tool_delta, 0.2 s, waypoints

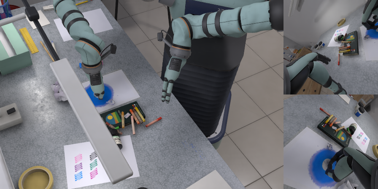R -111 943 798, -11 90 43, 22 44 -87, 0, tips 15 36 91, 16 45 91, 5 38 53. L 125 877 761, 0 100 0, 28 0 96, 81, tips 13 10 103, 18 -89 104, 3 -89 105. Camera 963, 3 77 64, 100 -4 0

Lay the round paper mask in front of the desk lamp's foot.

R500500496507500500500t504519486i504484488m500500500 L500500500
